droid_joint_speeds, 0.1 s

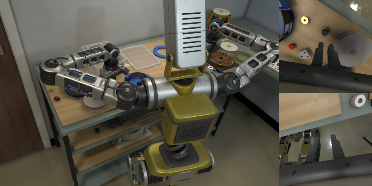R joints 131 69 -116 115 -72 96 30, 370 -310 986, 0 -1 -100, 24 -97 0, 26. L joints 115 66 -110 133 100 -86 -83, 317 234 913, 0 0 -100, -53 85 0, 12. Torso joints 332. Base. Camera -604 380 1705, 71 -23 -66, -25 -97 7

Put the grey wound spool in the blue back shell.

[0.01, 0.00, 0.00, 0.01, 0.01, 0.00, 0.02, 0.76, 0.04, 0.32, -0.02, 0.07, -0.04, -0.11, 0.31, 0.76, 0.000, 0.000, 0.000, 0.00]
